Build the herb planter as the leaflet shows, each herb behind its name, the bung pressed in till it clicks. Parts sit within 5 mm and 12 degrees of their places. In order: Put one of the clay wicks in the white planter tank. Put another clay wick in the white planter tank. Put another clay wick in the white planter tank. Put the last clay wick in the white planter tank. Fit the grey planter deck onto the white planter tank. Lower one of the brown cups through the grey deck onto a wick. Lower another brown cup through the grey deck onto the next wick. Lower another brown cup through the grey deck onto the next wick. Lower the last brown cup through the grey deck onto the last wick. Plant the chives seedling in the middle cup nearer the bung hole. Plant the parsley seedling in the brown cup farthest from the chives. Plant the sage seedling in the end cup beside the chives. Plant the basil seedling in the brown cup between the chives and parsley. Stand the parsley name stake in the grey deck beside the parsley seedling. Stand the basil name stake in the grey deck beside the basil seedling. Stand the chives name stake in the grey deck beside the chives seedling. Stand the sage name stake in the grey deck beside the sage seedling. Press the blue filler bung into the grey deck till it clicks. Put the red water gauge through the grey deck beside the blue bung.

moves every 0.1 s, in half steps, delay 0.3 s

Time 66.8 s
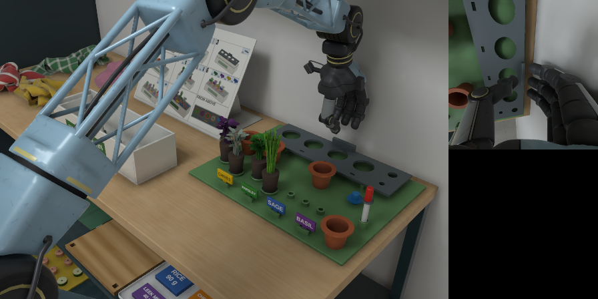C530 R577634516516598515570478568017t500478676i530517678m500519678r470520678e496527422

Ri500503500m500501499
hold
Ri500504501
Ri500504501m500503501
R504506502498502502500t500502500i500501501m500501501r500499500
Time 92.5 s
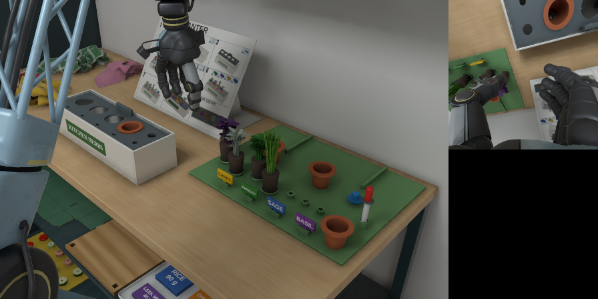C530 R483612514508599507452498587077t500449676i530549678m500549678r470549678e457492408

R602536505
R598546503500502500500
R596550497500506504500
R592546483498510508500e568540509
R586540471496512512500e570538501
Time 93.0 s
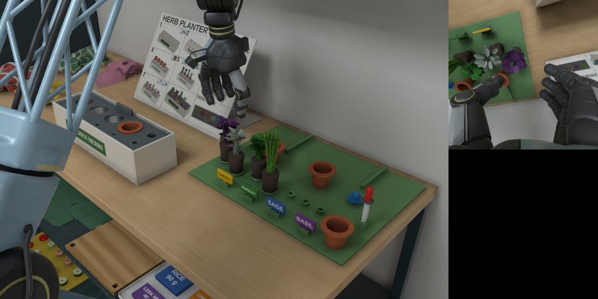C530 R507619515510599508451498587077t500449676i530549678m500549678r470549678e469499412

R568534465494512514500
R546536469496510512500
R524532480498506508500
R512528490
R504520496
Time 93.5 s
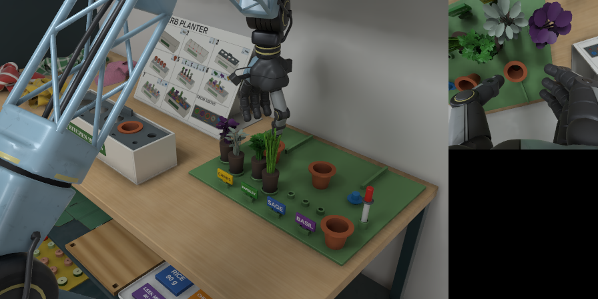C530 R528630509501600504460497591077t500449676i530549678m500549678r470549678e485509413

R500514498
hold
hold
hold
hold
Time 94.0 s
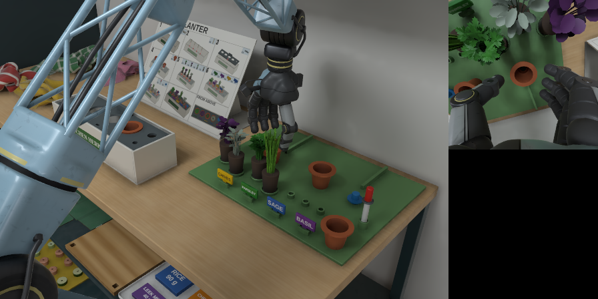C530 R531636507499600503461497592077t500449676i530549678m500549678r470549678e487511414

R498514500
R498530500
R498534500
R498528500
R498516500
R500510500
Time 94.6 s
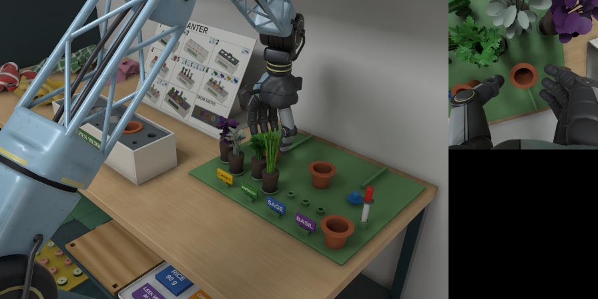C530 R531640507499600503461497592077t500449676i530549678m500549678r470549678e488513415

R500504500
hold
Rt500502500i500498500m500498500r500498500
R500500500t500505500i500495500m500495500r500495500
Rt500509500i500491500m500491500r500491500
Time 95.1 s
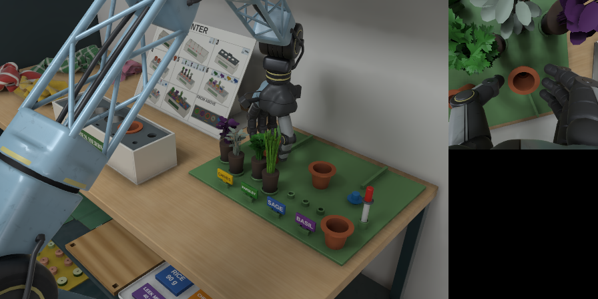C530 R530643507499600503461497592077t500449676i530549678m500549678r470549678e488514416

Rt500505500i500495500m500495500r500495500
Rt500505500i500495500m500495500r500495500
Rt500505500i500496500m500495500r500496500
Rt500503500i500499500m500498500r500499500
Rt500505499i500499500m500498499r500499500
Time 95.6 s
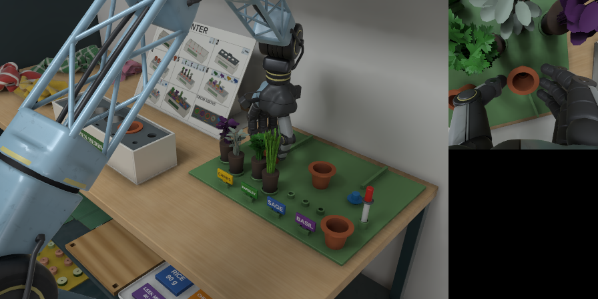C530 R530643507499600503461497592063t500456676i530541678m500542678r470541678e488514416

Rt500504499
Rt500505499i500498500m500496499r500498500
Rm500495500
hold
Ri500498500m500494500r500498500
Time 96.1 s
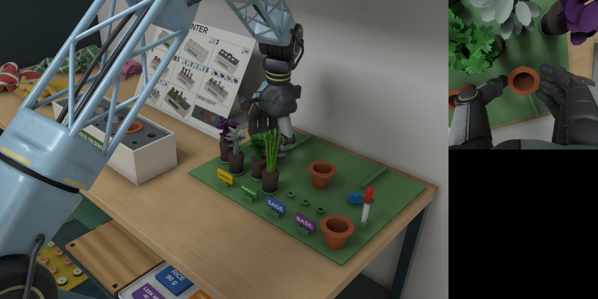C530 R530643507499600503461497592061t500458675i530540678m500542678r470540678e488514416

R500498500
R500486500t500504500
R500474500m500494499
R500464498
R500458500
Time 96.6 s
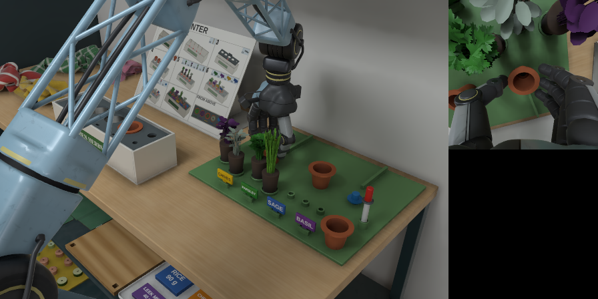C530 R530642507499600503461497592060t500458675i530537678m500542678r470537678e488513416

R496446500502496494500
R490436498506492488500
R478428494514486484500
R468424492518480480500
R450422489516476480500
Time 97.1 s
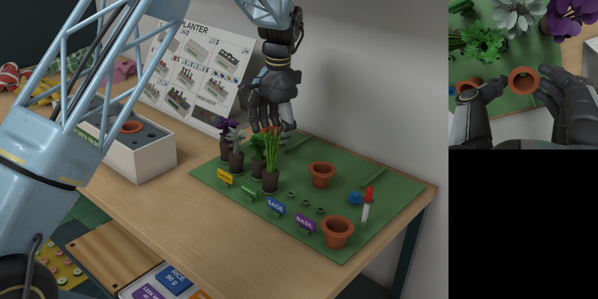C530 R530630507503600505458497591060t500458676i530537678m500542678r470537678e483506411

R430420491514474484500
R418428495510474490500
R410440501504476496500
R402454511500478500500
R398464517498478502500
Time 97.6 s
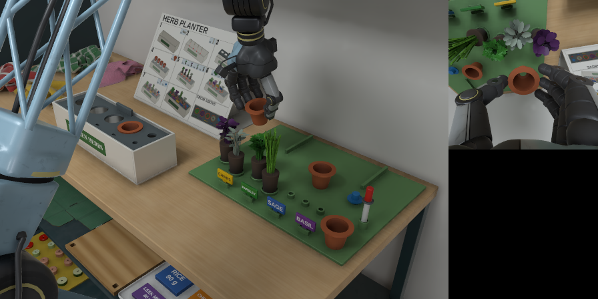C530 R516610505514597521440492579060t500458676i530537678m500542678r470537678e469489396

R396474519496478504500
R396484523494478506500
R394492529492478506500
R394498529492480506500
R394502529490480504500
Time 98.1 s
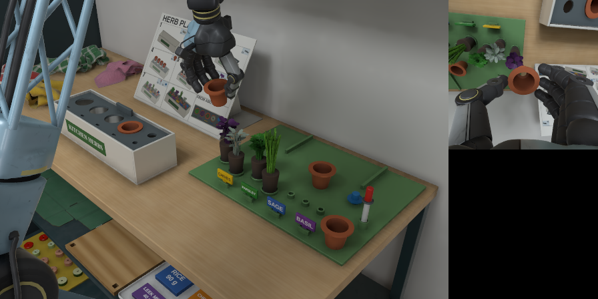C530 R489602509509597522425492566060t500458676i530537678m500542678r470537678e460484393

R394506531490480504500
R396512531490480506500
R398514531490482506500
R396518533490482506500
R396522533490482504500
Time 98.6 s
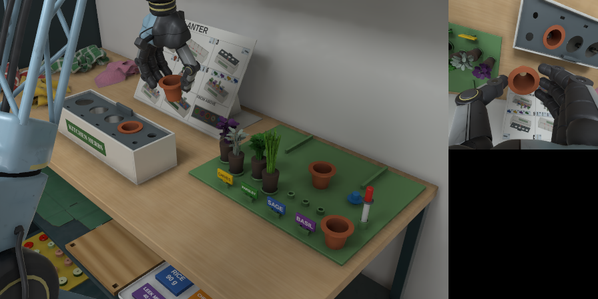C530 R459603518501599513414494550060t500458676i530537678m500542678r470537678e456488401

R398528533490482504500
R402532531490482504500
R416542527492484502500
R434548521494488502500
R460544511496494502500
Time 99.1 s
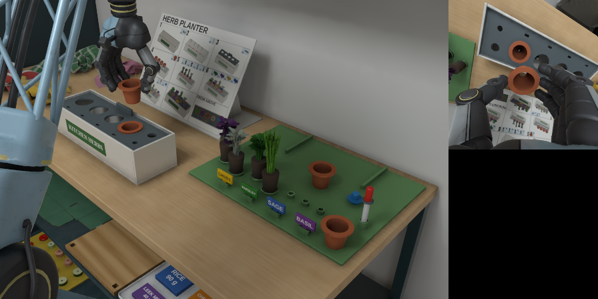C530 R435609525497600504407495538060t500458676i530537678m500542678r470537678e451497416

R482534506
R496522500
R500512500
hold
R500500500500498500500
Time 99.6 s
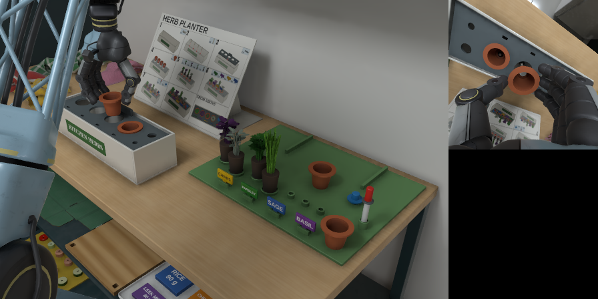C530 R425619528496600501406496533060t500458676i530537678m500542678r470537678e448503424

hold
hold
R502510500
R504520500
R504528500
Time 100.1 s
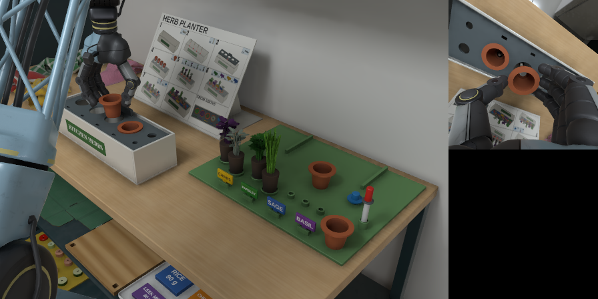C530 R425619528496600501405496532060t500458676i530537678m500542678r470537678e448503424

R502528500
R500530500
R500528500
R500520500
R500510500i500499500m500495500r500499500
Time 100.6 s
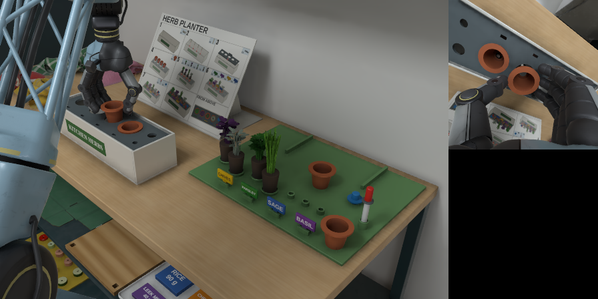C530 R425627529496600501405496532060t500458676i530537678m500542678r470537678e449506427

R500504500t500501500m500498500r500499500
Rt500499500i500501500m500501500r500501500
hold
Rt500499500i500502500m500501500r500502500
Rt500498500i500502500m500501500r500502500
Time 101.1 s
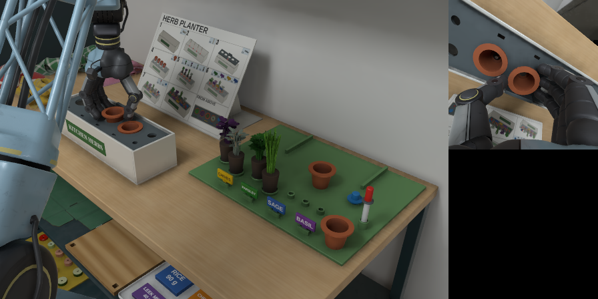C530 R425629529496600501405496532061t500458676i530537678m500543679r470537678e449507428

Rt500496500i500504500m500503500r500504500
Rt500494500i500508500m500505500r500508500
hold
Rm500502499
Rm500499499
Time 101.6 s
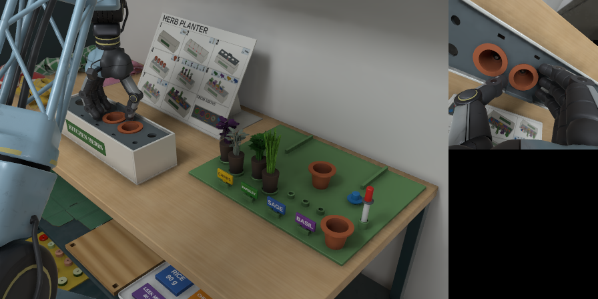C530 R425629529496600501405496532068t500455676i530541678m500546679r470541678e449507428

Rt500498500
Rm500499500
Rt500498500
hold
hold
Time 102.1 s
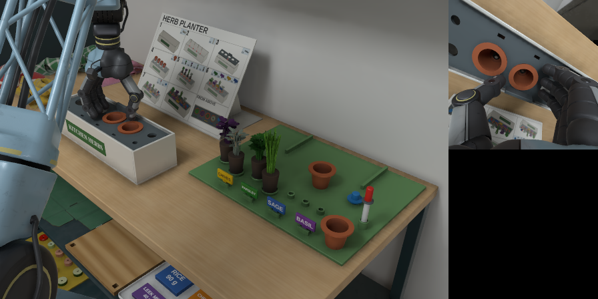C530 R425629529496600501405496532072t500452676i530546678m500547678r470546678e449507428

hold
R500500498
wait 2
R500486498
R504468496
R520446490500502498500
R540438485502504498500t500501500
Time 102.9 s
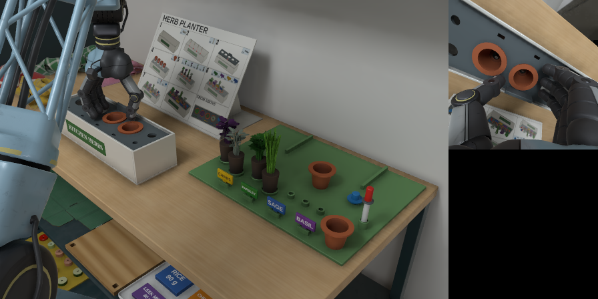C530 R425629529496600501405496531072t500451676i530546678m500546678r470546678e449506427

R568444475506504498500
R590456465508506498500
R605470461510506498500
R607480461510506496500
R609486459508506496500
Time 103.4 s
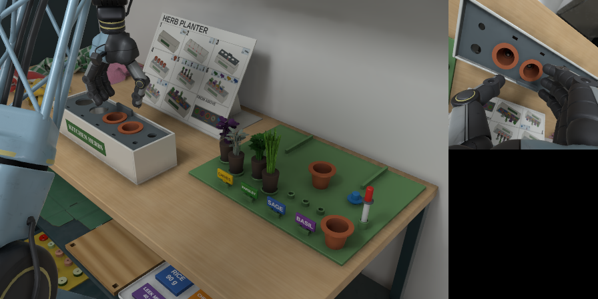C530 R435616524498600504406496534072t500451676i530546678m500546678r470546678e453497416

R609486459508508496500t500498500i500502500m500502500r500502500
R609488459510508496500t500497500i500504500m500503500r500504500
R609490461510506496500
R609494459508506496500i500502500
R611496462508506496500
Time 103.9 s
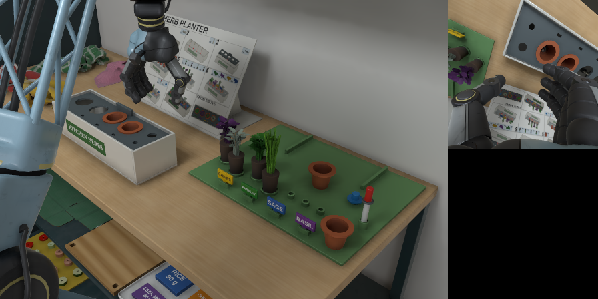C530 R466611513501599514408495540074t500450676i530547678m500548678r470547678e460489401

R609498461508506496500
R609498461508506496500
R611498462506504496500
R611502464506504496500
R610504466506504496500
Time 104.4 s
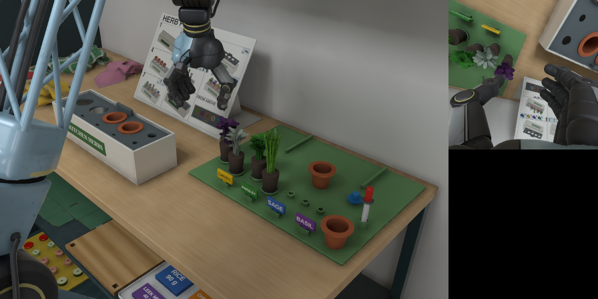C530 R491610504504598520410495543077t500449676i530549678m500549678r470549678e467485391

R610508466504504496500
R610510466504504498500
R610514468502502498500
R608518467
R606528469498498500500
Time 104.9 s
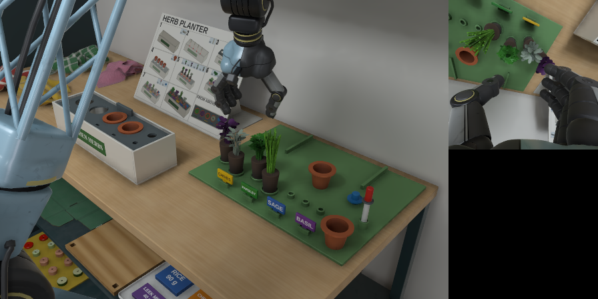C530 R520611495508597525411495546077t500449676i530549678m500549678r470550678e477487385

R602542469494494502500
R594554469488490504500
R574558471482484506500
R552554473478480506500
R532546478476480506500
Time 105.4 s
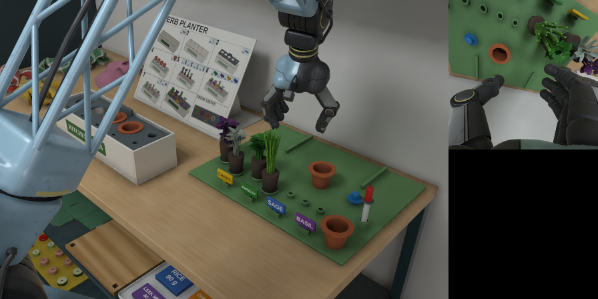C530 R548619486506597523410495544077t500449676i530549678m500549678r470550678e494496385

R518540484476482506500
R506534490482488504500
R502528494490492502500
R500518498
R500512500
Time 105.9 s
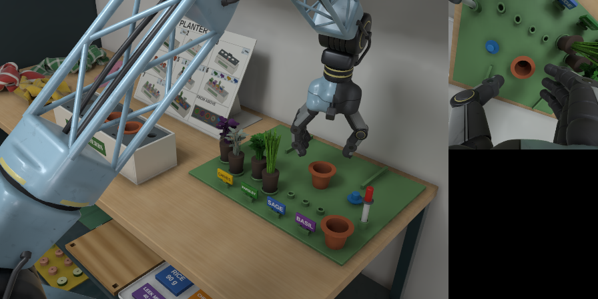C530 R558632480497600503404497529077t500449676i530549678m500549678r470550678e505508392

hold
hold
hold
hold
R498516500
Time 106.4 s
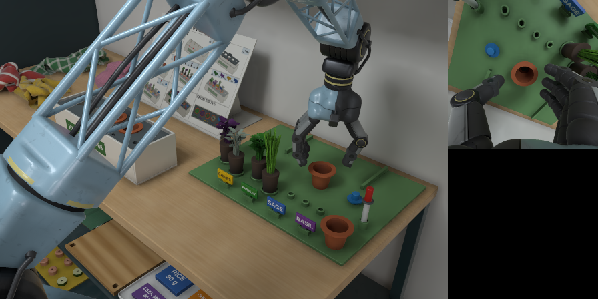C530 R558635480497600501404497527077t500449676i530549678m500549678r470550678e505510394

R494532500
R496538500
R498530500
R500518500500500500500
R498510500
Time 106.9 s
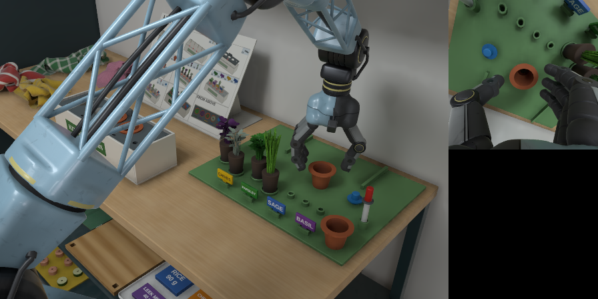C530 R558640480497600501404497527077t500449676i530549678m500549678r470550678e507512395

hold
Rt500502500i500498500m500498500r500498500
Rt500505500i500495500m500495500r500495500
R500500500t500509500i500491500m500491500r500491500
Rt500501500i500500501m500499500r500500501
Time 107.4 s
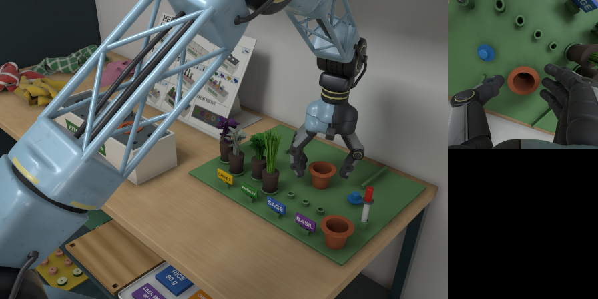C530 R558643480497600501404497527077t500449676i530549678m500549678r470549678e507513396

Rt500504500i500498500m500498500r500498500
Rt500501500i500499500m500499500r500499500
Rt500505500i500495500m500495500r500495500
Rt500505500i500495500r500495500
Rt500501500i500495500m500500501r500495500
Rt500502500i500500499m500499500r500500499
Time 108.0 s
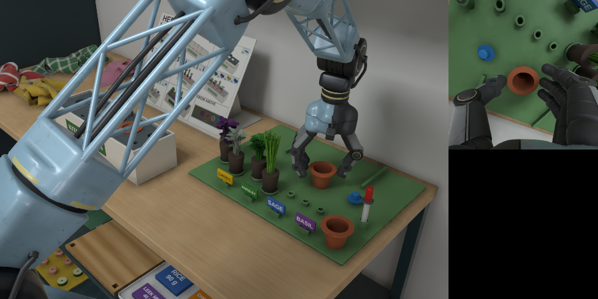C530 R558643480497600501404497527065t500455676i530543678m500543678r470543678e507513396

Rt500504499i500500499m500497499r500500499
Ri500501500m500496499r500501500
Rt500505499i500499500m500495499r500499500
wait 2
R500486500i500499500r500499500
R500472500i500499500m500494500r500499500
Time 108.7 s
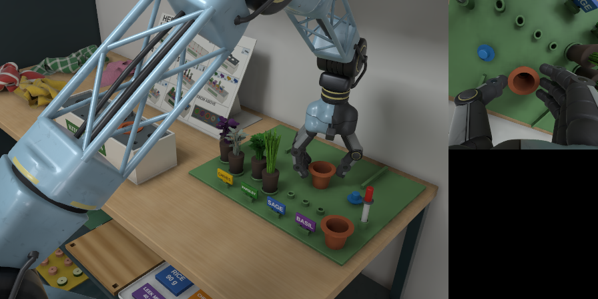C530 R558643480497600501404497527062t500457676i530539678m500543678r470540678e507513396

R500460500
R500456500
R494448508506504496500
R484440518514508492500
R466436530522512488500
R449438539526514486500
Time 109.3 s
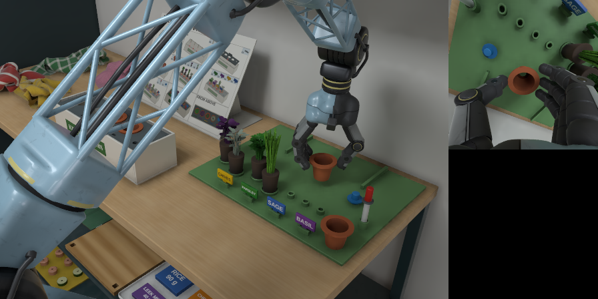C530 R558635480498600501404497527062t500457676i530538678m500543678r470539678e504508393

R429440545524512486500
R415440547520508488500
R407448545514506490500
R403458545510504494500
R399466543
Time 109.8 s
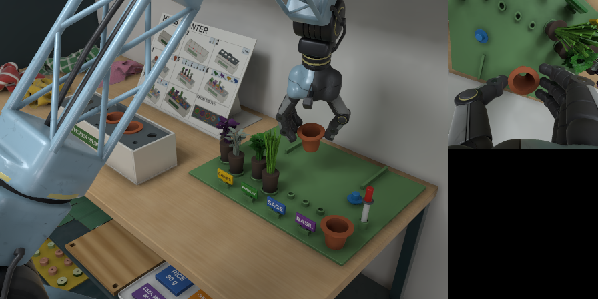C530 R545619489510597520407501537062t500457676i530538678m500543678r470539678e488493387

R397470541
R395476541
R393480543
R393484541496500502500
R393486541496500504500
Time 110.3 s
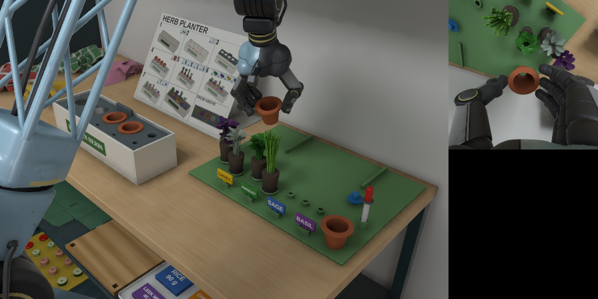C530 R520609501514596526408503540062t500457676i530538678m500543678r470539678e472486389

R393490541496498504500
R393492541494498504500
R391494541492498506500
R391496541492496506500
R393498541494496506500
